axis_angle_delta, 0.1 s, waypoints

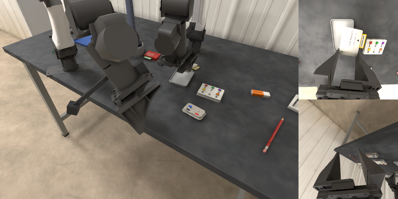R 545 -105 117, 38 47 -80, -91 1 -42, 55. L 295 133 78, -4 18 -98, 82 57 7, 49. Camera 804 -150 442, -70 20 -68, 27 96 0

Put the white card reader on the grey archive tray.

right position: 0.0 0.0 0.0; rotation: 0.06 -0.18 0.98 0.2
left position: -0.2 -0.4 -0.5; rotation: 0.01 0.33 0.95 7.7; gripper: 3.9
